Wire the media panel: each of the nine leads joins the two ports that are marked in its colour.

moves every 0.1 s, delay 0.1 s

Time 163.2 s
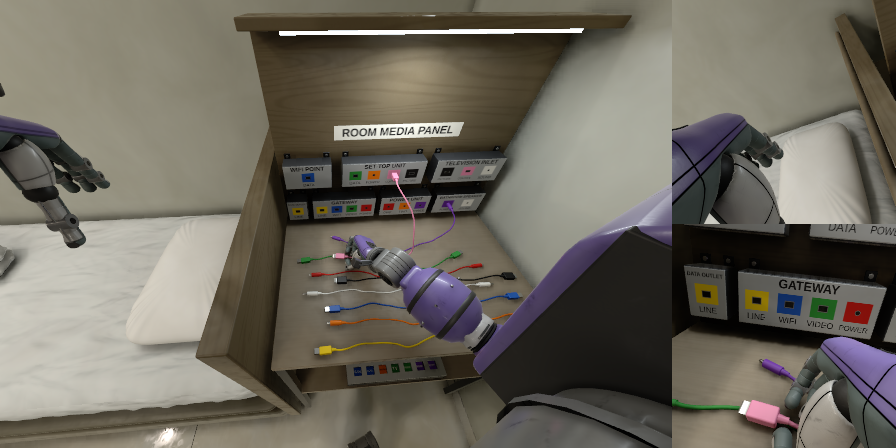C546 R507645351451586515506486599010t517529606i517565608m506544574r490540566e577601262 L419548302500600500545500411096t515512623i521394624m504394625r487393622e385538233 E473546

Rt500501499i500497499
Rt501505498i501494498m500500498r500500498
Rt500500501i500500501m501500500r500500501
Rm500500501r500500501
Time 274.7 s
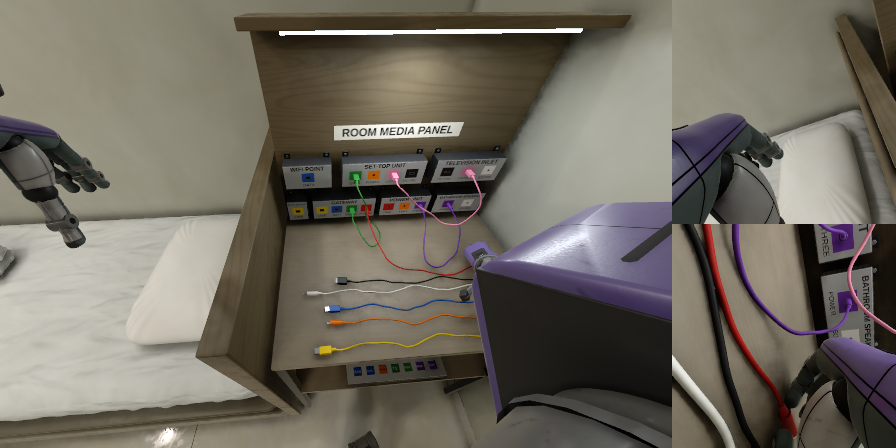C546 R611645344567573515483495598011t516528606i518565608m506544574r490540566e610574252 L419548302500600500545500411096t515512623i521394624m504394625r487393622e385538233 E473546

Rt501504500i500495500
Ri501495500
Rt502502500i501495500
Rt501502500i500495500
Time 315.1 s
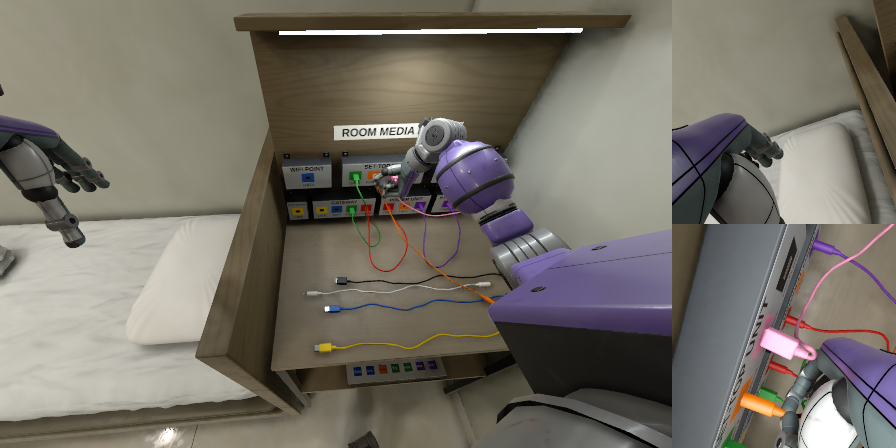C546 R525597380412540523542591503000t516544604i519553606m507544566r490540559e579577299 L419548302500600500545500411096t515512623i521394624m504394625r487393622e385538233 E473546

R501499503t507525479i506476480m500501498
R501498505r500501499
R501498506i506475479m500501499
R500498507r499502499
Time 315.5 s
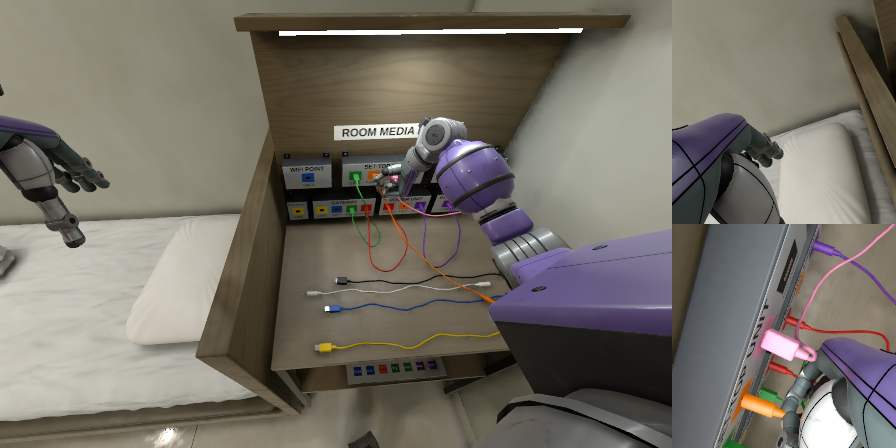C546 R525596380412540523542591503000t515545604i519553606m507544563r490541557e579577300 L419548302500600500545500411096t515512623i521394624m504394625r487393622e385538233 E473546

Rt508524478
Ri506475479
Rt509524478
Ri506474478
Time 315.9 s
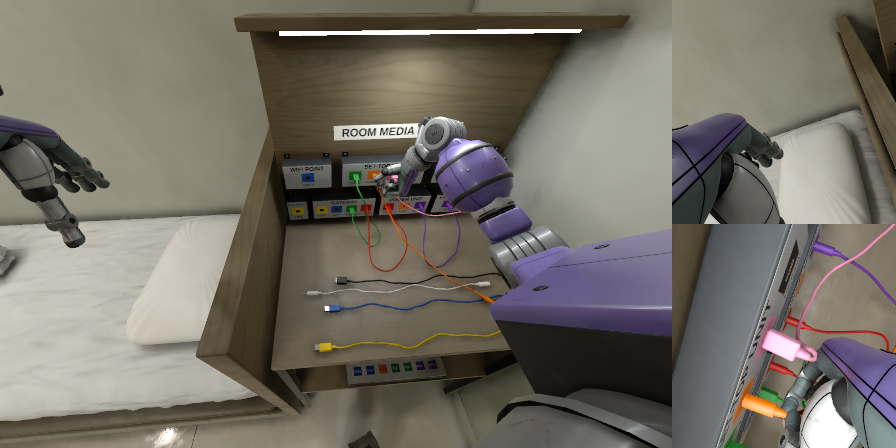C546 R525596381412541523542591502000t514547604i519552606m507545563r489543556e578577301 L419548302500600500545500411096t515512623i521394624m504394625r487393622e385538233 E473546

hold
Rt511524478i506476479
Rt512525479i506477478
Ri506479479
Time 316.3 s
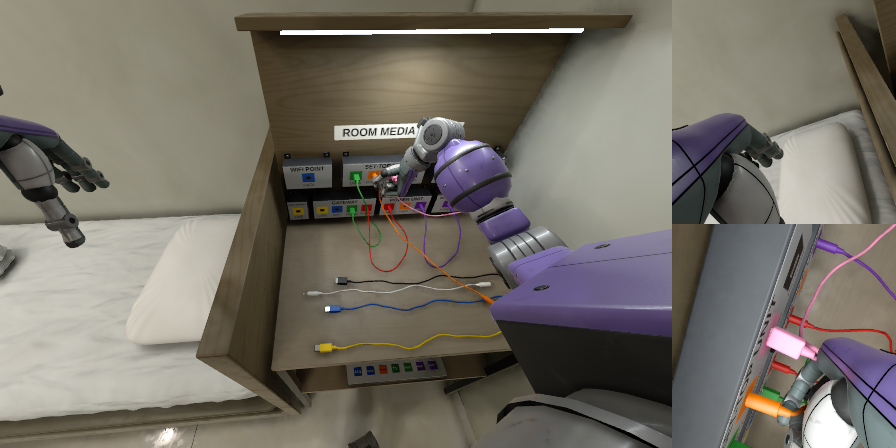C546 R524597381412541523542591502000t511552602i521544604m507545562r489543556e578577301 L419548302500600500545500411096t515512623i521394624m504394625r487393622e386538233 E473546

R505497504
hold
Ri506481478
hold
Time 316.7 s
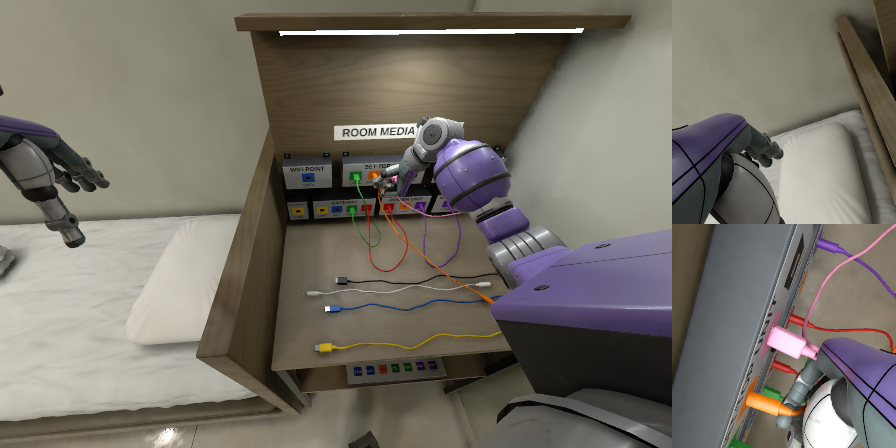C546 R524597381412540523542591502000t511553603i521543605m507545562r489543556e578577301 L419548302500600500545500411096t515512623i521394624m504394625r487393622e386538233 E473546

hold
R505497501t512519481i505482480m500500501
R505497499t509507492i502494491m500500503r501499503
R505498498t506488502i499513500m500499505r501498508
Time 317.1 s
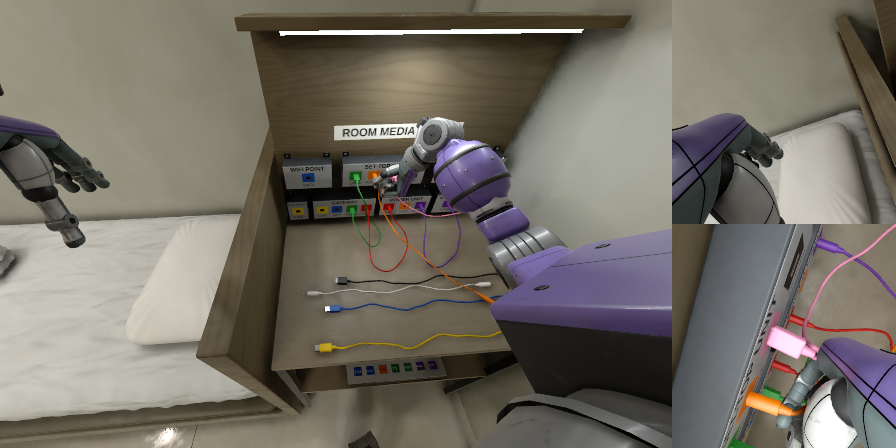C546 R524597381412541523542591502000t511553603i521543605m507545563r489543556e578577300 L419548302500600500545500411096t515512623i521394624m504394625r487393622e386538233 E473546

Rt502476503i497522502m500499509r500499507
Rt506474504i497523502m500499507r500499506
Rt505473504i496523502m499501509r500499504
R504494501t508479502i498508501m499501508
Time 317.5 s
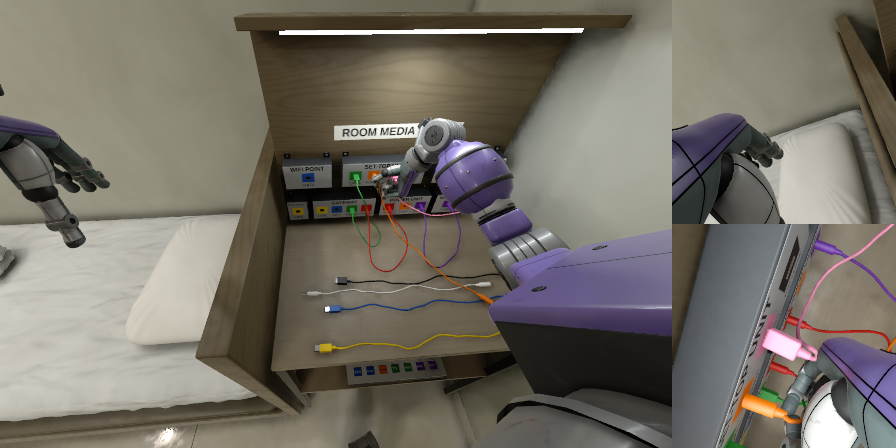C546 R525597380412541523542591502000t513539605i518561607m507543569r490541563e579577299 L419548302500600500545500411096t515512623i521394624m504394625r487393622e385538233 E473546

R506491501t508482501i500499501m499502507
R508489502t507485500m500501504
R510487503t506487499m500500501
R509487504t504489497m500500498
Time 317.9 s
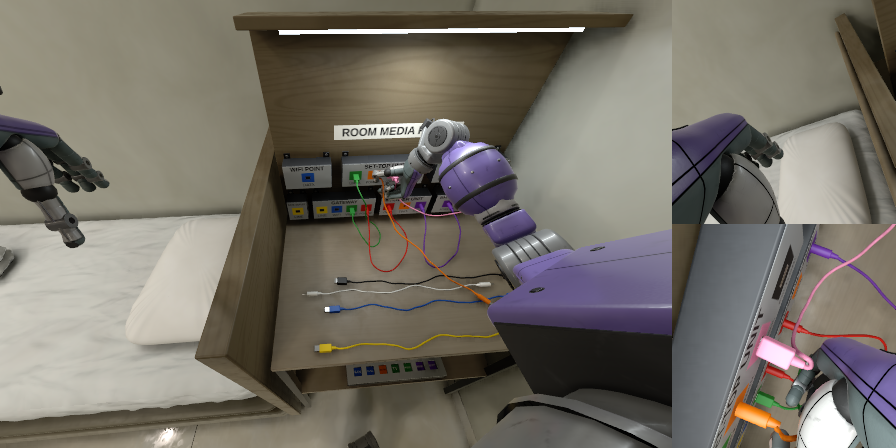C546 R527598379412541522542591502014t518527607i517568608m506544578r490540566e580577299 L419548302500600500545500411096t515512623i521394624m504394625r487393622e386538232 E473546

R507488504
Rt505491496m500500498
Rt505493496m500499498
Rt505494496
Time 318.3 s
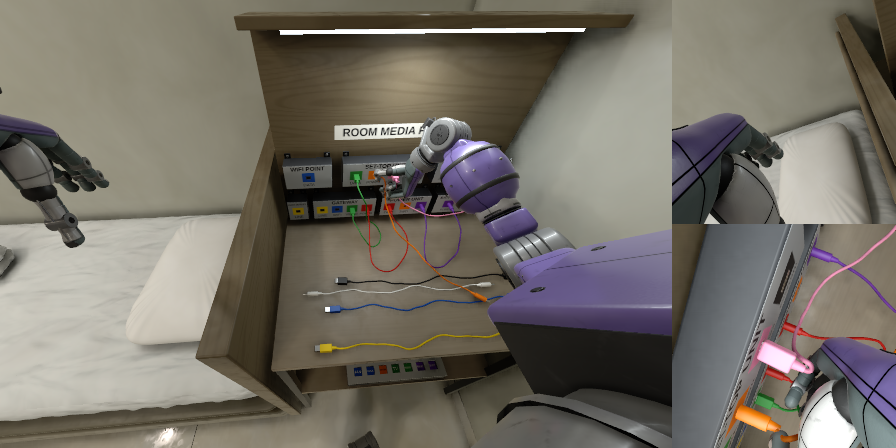C546 R528597380412541522543590502014t518526606i517566608m506544576r490540566e580577299 L419548302500600500545500411096t515512623i521394624m504394625r487393622e386538232 E473546

Rt506493497m500499498
Rt506493499
Rt506492499
Rt505492499m501500499
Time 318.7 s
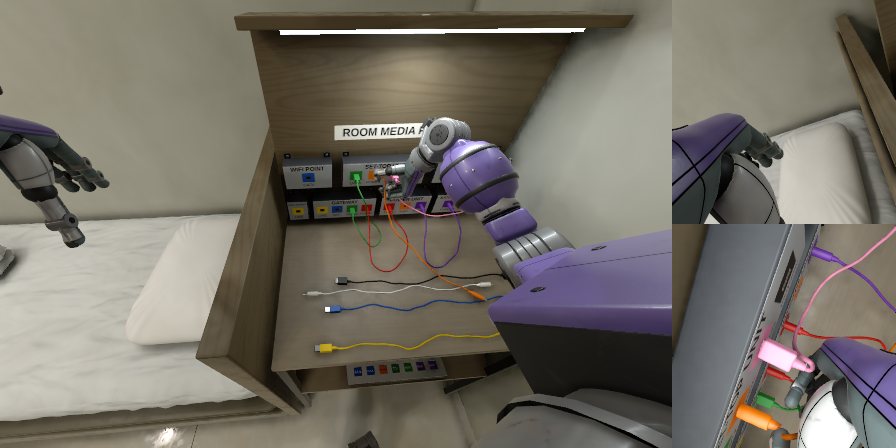C546 R528597380412541522543590502013t519527606i517566608m506543574r490540566e580577299 L419548302500600500545500411096t515512623i521394624m504394625r487393622e386538232 E473546

Rt505492499
hold
hold
Rt504493499
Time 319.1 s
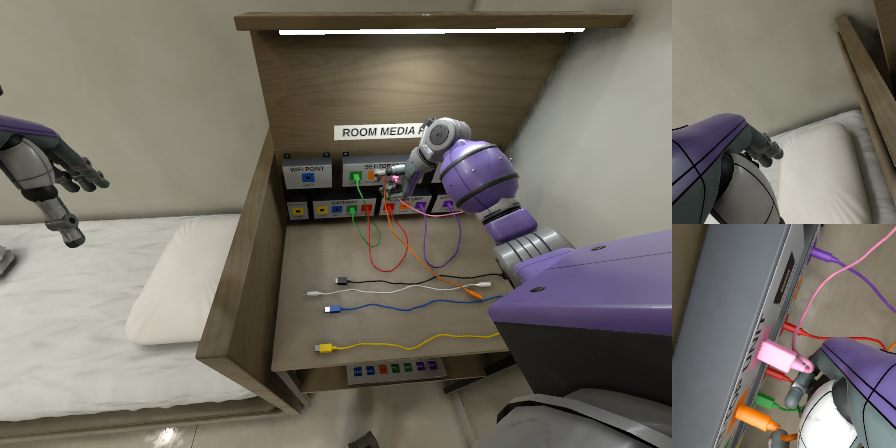C546 R528597380412541522543590502014t519526607i517566608m507543574r490540566e580577299 L419548302500600500545500411096t515512623i521394624m504394625r487393622e386538232 E473546

Rm499500500r499500501
hold
Rt504493498
hold
Rt504493498r501500500
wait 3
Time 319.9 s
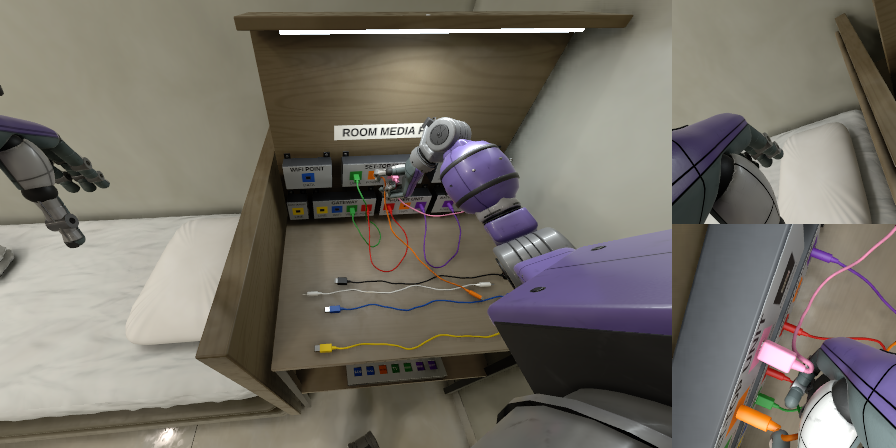C546 R528597380412541522543590502013t518527607i517566608m506543574r490540566e580577299 L419548302500600500545500411096t515512623i521394624m504394625r487393622e386538232 E473546

Rm500500501
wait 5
Rm501501500
Rr500501499
hold
hold
hold
Rm499500500r500499500
hold
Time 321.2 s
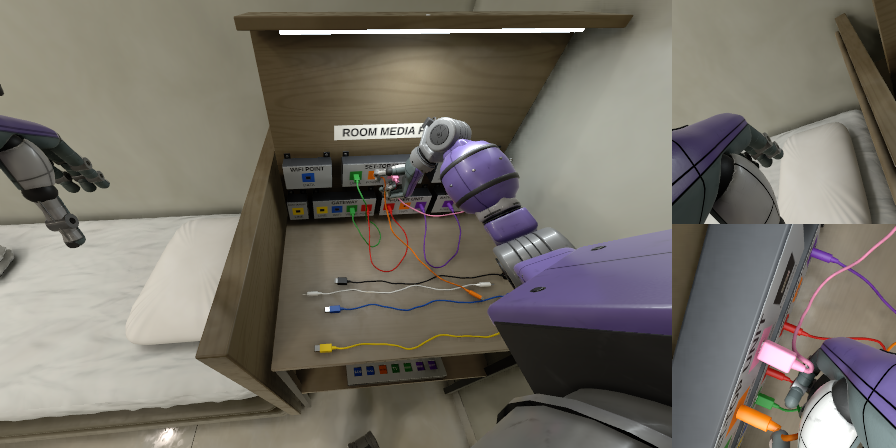C546 R528597380412541522543590502014t518527607i517566608m506544575r490540566e580577299 L419548302500600500545500411096t515512623i521394624m504394625r487393622e386538232 E473546

hold
hold
Rr499500500
hold
hold
Rr500500501
Rm500499500
hold
hold
Rr501500500
Rm500500499
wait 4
